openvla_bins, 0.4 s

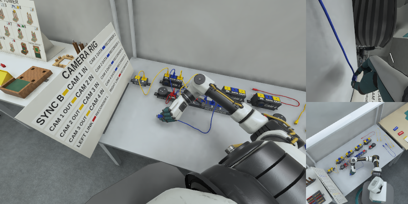R 46 71 663, -77 27 58, -22 74 -63, 5, tips 15 32 124, 16 59 125, 7 45 63, -10 43 56, -22 42 51. Base. Head -29 50. Camera 1403, 3 -60 -80

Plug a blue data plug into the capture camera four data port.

141 118 124 84 203 158 0 128 128 128 127 129 129 128 128 128 128 128 128 128 128 128 128 128 128 128 128
